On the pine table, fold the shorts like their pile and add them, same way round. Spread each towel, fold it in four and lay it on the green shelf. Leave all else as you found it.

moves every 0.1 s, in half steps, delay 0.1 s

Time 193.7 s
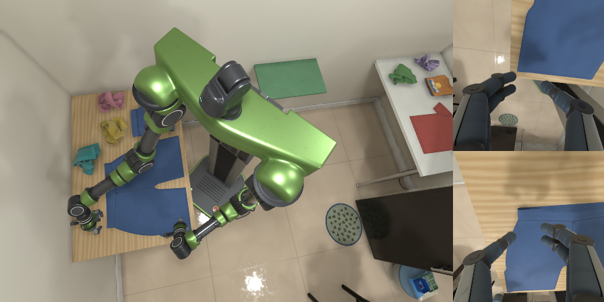C572 R362841253500600500480500598040t500471646i512528646m488528646e426767321 L471841244500600500479500598040t500529646i512472647m488472647e545778277

hold
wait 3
R503496502 L503498502
R505496503 L506498501
hold
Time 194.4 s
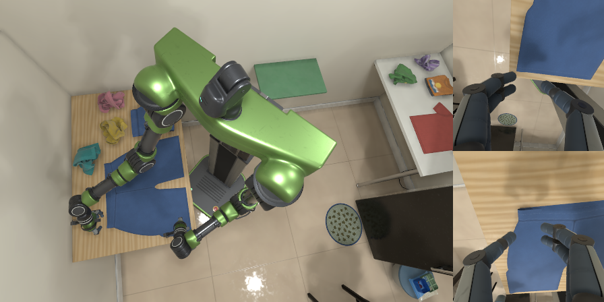C572 R362841253500600500482500598040t500471646i512528646m488528646e427767321 L471841244500600500478500598040t500529646i512472647m488472647e545778277

hold
hold
hold
R502502501 L502504501
R502512501e495512497 L502514501e498516499
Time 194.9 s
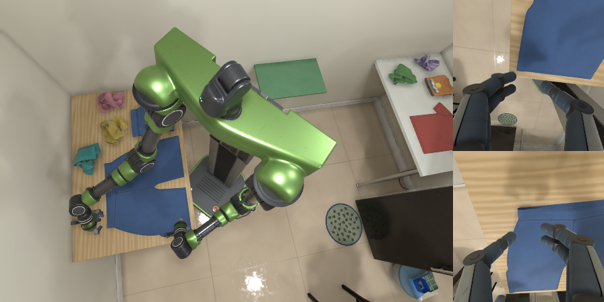C572 R362841253500600500482500598040t500471646i512528646m488528646e427768321 L472841244500600500478500598040t500529646i512472647m488472647e545778277

R502530501e495530497 L502532501e498532499
R502550501e495546497 L502552501e498548499
R503562499e495552497 L502564501e498554499
R503564499e495552497 L502564501e498556499
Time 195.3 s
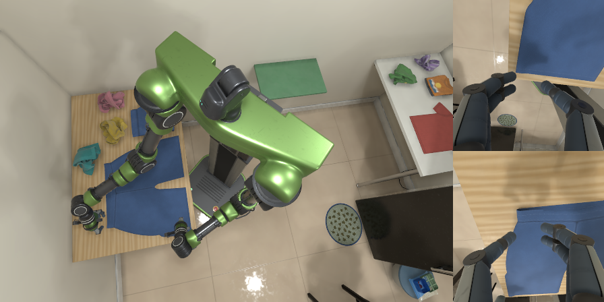C572 R362846253500600500482500598040t500471646i512528646m488528646e427771321 L472846244500600500478500598040t500529646i512472647m488472647e545782277

R503556499e497552498 L502558501e498556499
R502552501e497554498 L502552501e498556499
R503552502e497554498 L502554501e498556499
R503552502e497554498 L502552501e498556499
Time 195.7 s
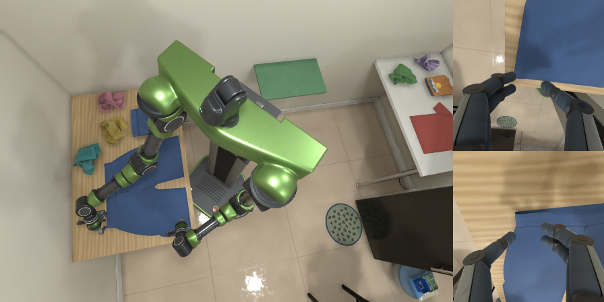C572 R362856253500600500482500598040t500471646i512528646m488528646e427780321 L471856244500600500478500598040t500529646i512472647m488472647e545791277

R502542501e498554499 L502544501e498556499
R502526501e498542499 Le500542500
L502512501
hold
